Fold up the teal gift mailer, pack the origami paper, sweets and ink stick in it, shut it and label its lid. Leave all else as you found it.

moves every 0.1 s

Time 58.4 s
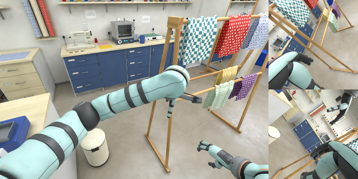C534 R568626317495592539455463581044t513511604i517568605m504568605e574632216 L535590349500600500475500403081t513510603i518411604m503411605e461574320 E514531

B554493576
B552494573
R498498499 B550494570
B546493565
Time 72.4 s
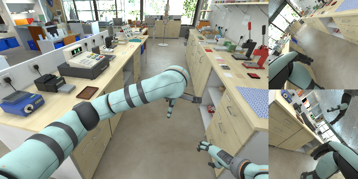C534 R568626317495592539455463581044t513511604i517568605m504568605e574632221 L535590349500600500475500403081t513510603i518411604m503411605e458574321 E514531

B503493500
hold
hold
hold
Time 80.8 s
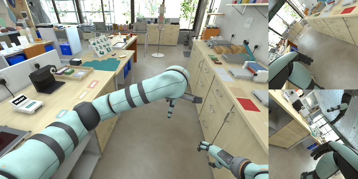C534 R569626317495592539455463581044t513511604i517568605m504568605e576632221 L536590350500600500475500403081t513510603i518411604m503411605e461574321 E514531

B522501500
B524501500
B527501500
B531501500
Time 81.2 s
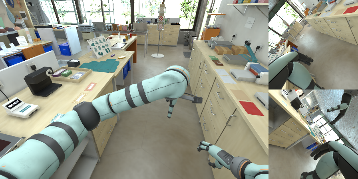C534 R569626317495592539455463581044t513511604i517568605m504568605e576633220 L536590350500600500475500403081t513510603i518411604m503411605e461574321 E514531

B535501500
B538501500
B540501500
B542502500
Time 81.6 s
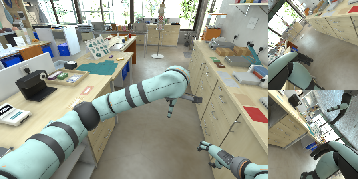C534 R569626317495592539455463581044t513511604i517568605m504568605e576632219 L536590350500600500475500403081t513510603i518411604m503411605e460574319 E514531

B545502500
B548502500
B551502500
B553502500
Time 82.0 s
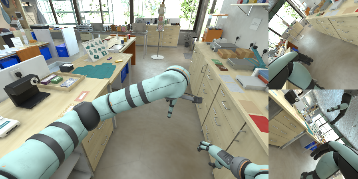C534 R569626317495592539455463581044t513511604i517568605m504568605e576633219 L536590350500600500475500403081t513510603i518411604m503411605e460574319 E514531

B555502500
B557502500
B559502500
B560502500
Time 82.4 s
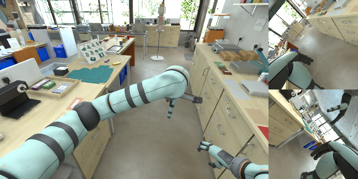C534 R569626317495592539455463581044t513511604i517568605m504568605e577632221 L536590350500600500475500403081t513510603i518411604m503411605e461574322 E514531

B562502501
B564502501
B565503500
B566503500
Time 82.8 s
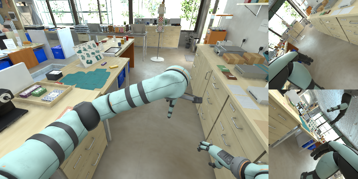C534 R569626317495592539455463581044t513511604i517568605m504568605e576632218 L536590350500600500475500403081t513510603i518411604m503411605e460574318 E514531

B568502500
B569502500
B569503500
B569503500
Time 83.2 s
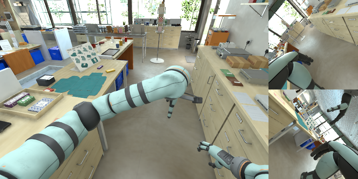C534 R569626317495592539455463581044t513511604i517568605m504568605e575632217 L536590349500600500475500403081t513510603i518411604m503411605e460574318 E514531

B570502500
B570502500
B570503500
B570503500
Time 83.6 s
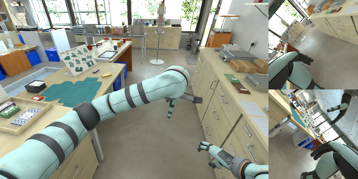C534 R569626317495592539455463581044t513511604i517568605m504568605e575632217 L536590349500600500475500403081t513510603i518411604m503411605e460574318 E514531

B570502500
B570502501
B569503501
B568503500
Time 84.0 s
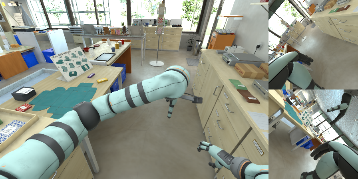C534 R569626317495592539455463581044t513511604i517568605m504568605e575632217 L536590349500600500475500403081t513510603i518411604m503411605e460574318 E514531

B567502500
B567502500
B565503500
B563503500
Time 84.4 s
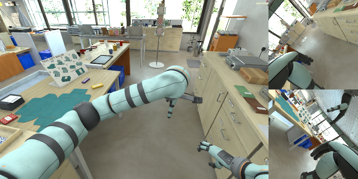C534 R569626317495592539455463581044t513511604i517568605m504568605e575632217 L536590349500600500475500403081t513510603i518411604m503411605e460574318 E514531

B562502500
B561502500
B559502500
B556502500
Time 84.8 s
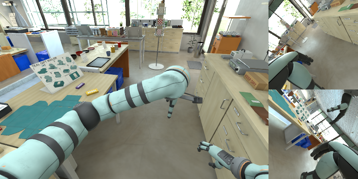C534 R569626317495592539455463581044t513511604i517568605m504568605e576632217 L536590349500600500475500403081t513510603i518411604m503411605e460574318 E514531

B554502500
B552502500
B550502500
B548502500
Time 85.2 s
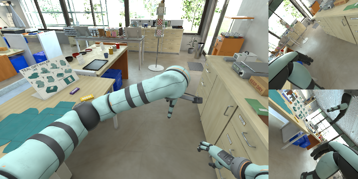C534 R569626317495592539455463581044t513511604i517568605m504568605e576632218 L536590349500600500475500403081t513510603i518411604m503411605e460574319 E514531

B545501500
B542501500
B540502501
B537502501
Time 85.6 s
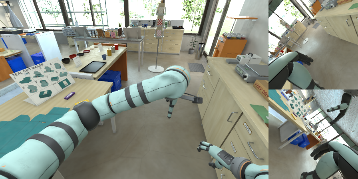C534 R569626317495592539455463581044t513511604i517568605m504568605e576632218 L536590349500600500475500403081t513510603i518411604m503411605e460574319 E514531

B533501500
B530501500
B527501500
B524501500
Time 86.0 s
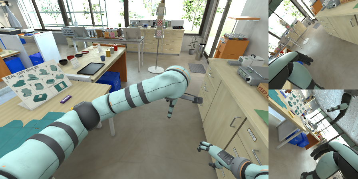C534 R569626316495592539455463581044t513511604i517568605m504568605e576632219 L536590349500600500475500403081t513510603i518411604m503411605e460574320 E514531

B521500500
B518500500
B515501500
B511501500
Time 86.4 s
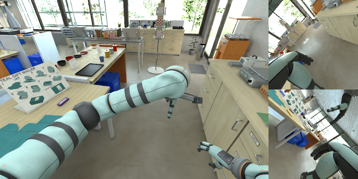C534 R569626316495592539455463581044t513511604i517568605m504568605e576632220 L536590349500600500475500403081t513510603i518411604m503411605e460574320 E514531

B508500500
hold
B502500501
B502497505
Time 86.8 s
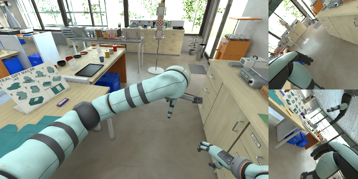C534 R569626317495592539455463581044t513511604i517568605m504568605e576632221 L536590349500600500475500403081t513510603i518411604m503411605e461574322 E514531

B505493511
B508490517
B511486523
B514482530
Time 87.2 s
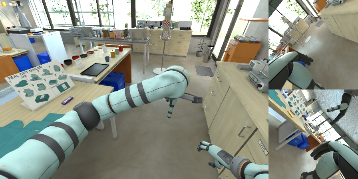C534 R569626317496592539455463581044t513511604i517568605m504568605e576632220 L536590350500600500475500403081t513510603i518411604m503411605e461574322 E514531

B518478536
B521475542
B523473548
B526470552
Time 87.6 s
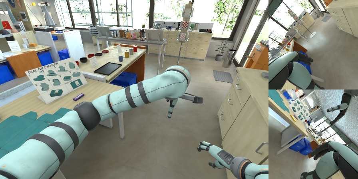C534 R570625318496592540455463581044t513511604i517568605m504568605e576633220 L537590350500600500475500403081t513510603i518411604m503411605e463574323 E514531

B529466557
B531464562
B533462565
B535460569
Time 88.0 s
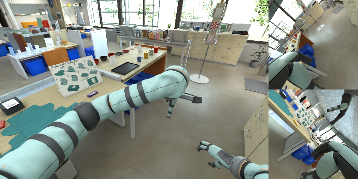C534 R568626318495592540455462581044t513511604i517568605m504568605e572633221 L535590350500600500475500403081t513510603i518411604m503411605e459574324 E514531

B537458573
B538457576
B539456578
B540455579
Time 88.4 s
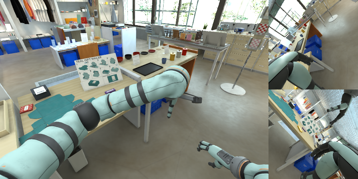C534 R569626317495592539455463581044t513511604i517568605m504568605e573632217 L536590350500600500475500403081t513510603i518411604m503411605e460574321 E514531

B541453581
B542453582
B542453582
B542453582
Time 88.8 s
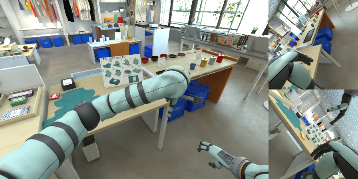C534 R569626317495592540455463581044t513511604i517568605m504568605e573633218 L536590350500600500475500403081t513510603i518411604m503411605e460574323 E514531

B542454582
B541455580
B540455578
B538456576
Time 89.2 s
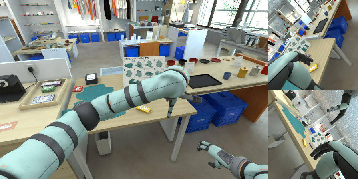C534 R568626317495592539455463581044t513511604i517568605m504568605e572633217 L535590349500600500475500403081t513510603i518411604m503411605e459574321 E514531

B537458574
B536460571
B534462566
B531464562
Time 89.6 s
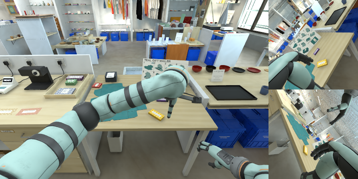C534 R569626317495592539455463581044t513511604i517568605m504568605e574633219 L536590350500600500475500403081t513510603i518411604m503411605e460574322 E514531

B529466558
B527468554
B524472549
B521475543
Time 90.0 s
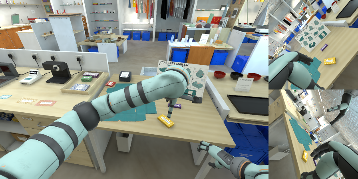C534 R568626317495592539455463581044t513511604i517568605m504568605e573632219 L535590349500600500475500403081t513510603i518411604m503411605e459574321 E514531

B518478537
B515482531
B512485525
B509488519
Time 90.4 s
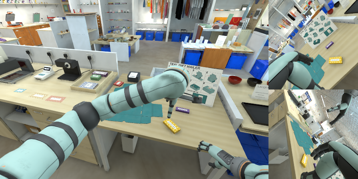C534 R569626317495592539455463581044t513511604i517568605m504568605e575632220 L536590349500600500475500403081t513510603i518411604m503411605e460574321 E514531

B506492513
B503496506
hold
hold
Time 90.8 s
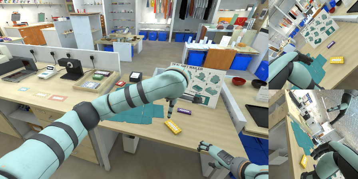C534 R569626317495592539455463581044t513511604i517568605m504568605e576632221 L536590349500600500475500403081t513510603i518411604m503411605e460574322 E514531

hold
hold
hold
R500500500 L500500499
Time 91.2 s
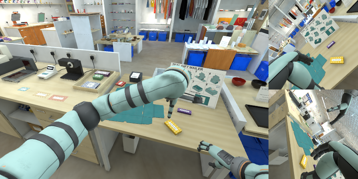C534 R569626317495592539455463581044t513511604i517568605m504568605e576632221 L536590349500600500475500403081t513510603i518411604m503411605e461574322 E514531

R499504499e519500496 L499504499e498501502
R499511499e537502492 L498511499e496504506
R499518499e540506494 L499518499e496509507
R500523500e536507495 L500523500499500500500e496513508
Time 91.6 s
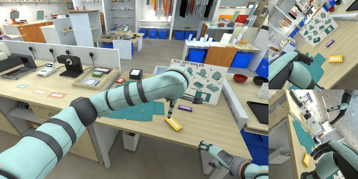C535 R568626315496592539455463581044t513511604i517568605m504568605e588627216 L535591347500600500475500403081t513510603i518411604m503411605e459570322 E514531

R500525500e531507495 L500525501e496514508
R499521499e525508498 L499522500e497513508
R499519498500500500500e521510500 L498519499e497512508
R499519499e519510502 L498518498e497511508
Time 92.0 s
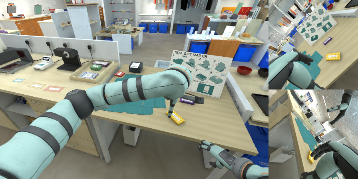C537 R567627311496592539455464582044t513511604i517568605m504568605e598621210 L534591343500600499476499403081t513510603i518411604m503411605e456565321 E514531

R498518499e519509503 L499517499e498510508
R499517499e519508503 L499517499e498508509
R499517499e520507504 L498516499e497505509
R499513499e522505506 L499512498e498501509
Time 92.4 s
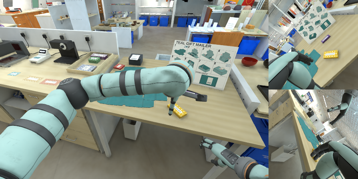C539 R566625306496592539455463582044t513511604i517568605m504568605e606614206 L533589338500600499476499403081t513510603i518411604m503411605e453558320 E514531

R499505499e521499507 L499505498e498494507
Re514494505 L498499498501500500500e498490503
L498497498
hold
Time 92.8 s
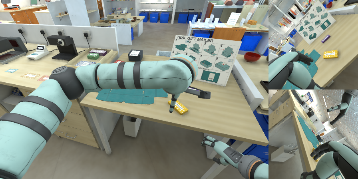C540 R565622304496592539455463581044t513511604i517568605m504568605e611610206 L532586336500600500476500403081t513510603i518411604m503411605e452551320 E514531

hold
hold
L493504501501507502500t500495501i500505501m500505500
L486508500502515504500t500490501i500510501m500511500
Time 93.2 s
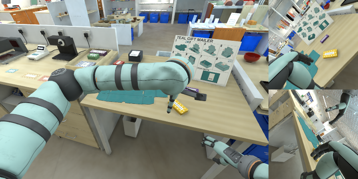C540 R565622304495592539455463581044t513511604i517568605m504568605e611610206 L530588337497600501468501405081t513508604i518414605m503413605e450553320 E514531

L483510499503518504500t500489501i500512501m500512500
L483510500503518504500t500487500i500512500m500512500
L483510500503517504500t500488500i500511500m500512500
L484510500503517504500t500498500i500501500m500501500
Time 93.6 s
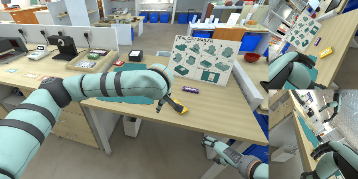C540 R566622304495592539455463581044t513511604i517568605m504568605e612610206 L523593337492599508443502418053t513493605i518429606m504428605e440560320 E514531

L484510500503517505500t500486499i500508499m500506499
L484510500503517505500t500496500i500503500m500504500
L484510500503517504500t500491500i500506500m500504500
L483510499503517504500t501481496i500513498m500509499
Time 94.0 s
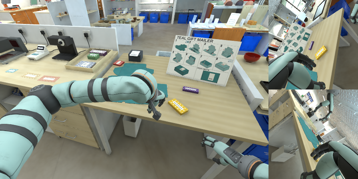C540 R566622304495592539455463581044t513511604i517568605m504568605e612610206 L516598338489598516423501436041t513486605i518433605m504431605e431565318 E514531

L483509499503517505500t500502500i500501500m500501500
L484510500503517505500i500497500
L484510500502517504500
L484509500501517503500
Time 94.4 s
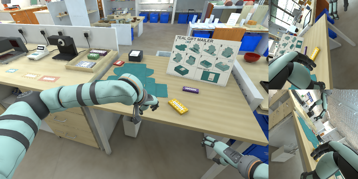C540 R566622304495592539455463581044t513511604i517568605m504568605e612610206 L509602338487597523409498458042t513488604i518433605m504433605e421568315 E514531

L483509501499517500500i500499500
L483510501496517498500
L483509501495517497500
L483509501494517496500
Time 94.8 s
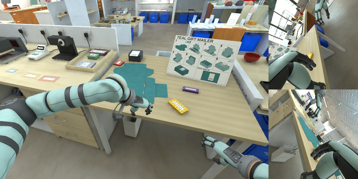C540 R566622304495592539455463581044t513511604i517568605m504568605e612610206 L502607339496598520401499484044t513489604i518432605m504432605e412571311 E514531

L483509502494517496500
L484509502494517497500
L484510501494517497500
L484510501495517496500
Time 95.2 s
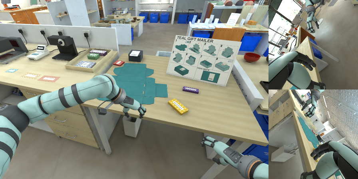C540 R566622304495592539455463581044t513511604i517568605m504568605e612610206 L495612339506599510401505510044t513489604i518432605m504432605e406574307 E514531

L484509501495516496500
L483509501494517497500
L484510501494517497500
L485510501495517497500
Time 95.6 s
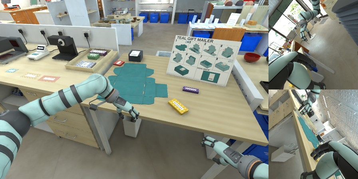C540 R566622304496592539455463581044t513511604i517568605m504568605e612610206 L488617340513599499407513534044t513489604i518432605m504432605e405578305 E514531

L484510502495517497500
L485508502495515498500
L492504500497509499500
hold
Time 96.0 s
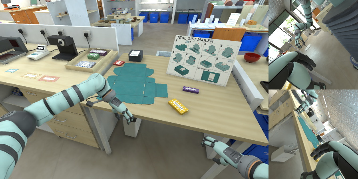C540 R566622304496592539455463581044t513511604i517568605m504568605e612610206 L484620340516598491415518550044t513489604i518432605m504432605e408580306 E514531

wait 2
L499499499
hold
L499498498
hold
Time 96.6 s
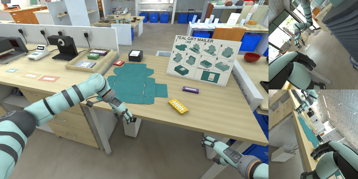C540 R566622304495592539455463581044t513511604i517568605m504568605e612610206 L483620340515598491415518550044t513489604i518432605m504432605e408580306 E514531

hold
hold
R498499500500499500500
R492499504500497501500
R480499510498494503500
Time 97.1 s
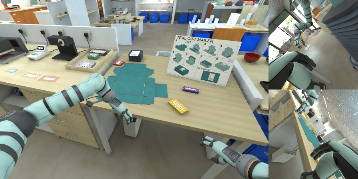C540 R564622305494592539453463580044t513511604i517568605m504568605e612610208 L483620340515598491415518550044t513489604i518432605m504432605e408580306 E514531

R467498516496489504500
R456497520495485504500e500495551
R448495520494482503500e499490560
R445494517493480502500e496484564
